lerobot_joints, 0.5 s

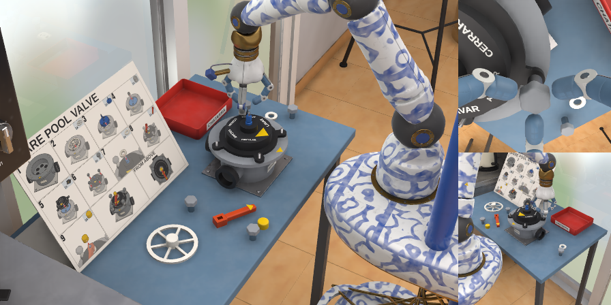R joints -28 25 -38 107 18 54 53, 491 -15 129, 0 0 -100, 33 -95 0, 35, tips 0 -25 132, 22 13 133, -22 13 132. Torso joints 489. Base. Camera -188 1262 1195, 38 -66 -64, -87 -49 0
{"j1.pos": -28.4, "j2.pos": 25.0, "j3.pos": -37.7, "j4.pos": 107.0, "j5.pos": 18.3, "j6.pos": 54.2, "j7.pos": 53.5, "grip.pos": 25, "thumb_x.pos": 0.0, "thumb_y.pos": -25.3, "thumb_z.pos": 132.4, "index_x.pos": 22.0, "index_y.pos": 12.6, "index_z.pos": 132.8, "middle_x.pos": -22.3, "middle_y.pos": 12.7, "middle_z.pos": 132.2, "t1.pos": 488.9, "forward.pos": 0.0, "left.pos": 0.0, "turn_left.pos": 0.0}

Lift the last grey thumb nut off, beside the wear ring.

{"j1.pos": -37.1, "j2.pos": 28.7, "j3.pos": -49.5, "j4.pos": 107.0, "j5.pos": 25.6, "j6.pos": 56.2, "j7.pos": 96.5, "grip.pos": 18, "thumb_x.pos": 0.0, "thumb_y.pos": -20.3, "thumb_z.pos": 132.4, "index_x.pos": 17.0, "index_y.pos": 9.6, "index_z.pos": 132.8, "middle_x.pos": -18.3, "middle_y.pos": 10.7, "middle_z.pos": 132.2, "t1.pos": 488.8, "forward.pos": 0.0, "left.pos": -0.1, "turn_left.pos": 0.0}
